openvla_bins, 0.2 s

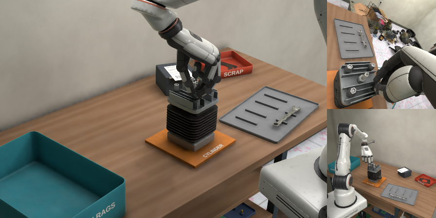R 89 -55 1516, -3 87 49, 99 -3 12, 1, tips 22 56 176, 34 77 178, 9 78 178, -15 61 79, -31 59 72. Base. Camera 904, 2 -87 -49

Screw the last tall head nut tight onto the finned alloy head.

128 130 129 128 128 127 0 128 128 128 128 128 128 128 128 128 128 128 128 128 128 128 128 128 128
